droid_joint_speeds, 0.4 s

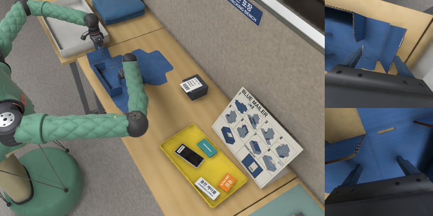R joints 90 30 -99 102 -87 67 -21, 743 36 17, -1 25 -97, -100 -4 0, 100. L joints 79 64 -78 119 -87 84 -122, 665 282 90, 1 -22 -98, -5 97 -22, 91. Torso joints 536. Base. Camera 286 -1200 1421, 30 53 -79, 87 -49 1

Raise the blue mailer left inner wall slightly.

[0.00, 0.00, 0.00, 0.00, 0.00, 0.00, 0.00, 0.09, 0.01, -0.01, 0.00, 0.01, -0.03, 0.05, 0.02, 0.18, 0.000, 0.000, 0.000, 0.000]
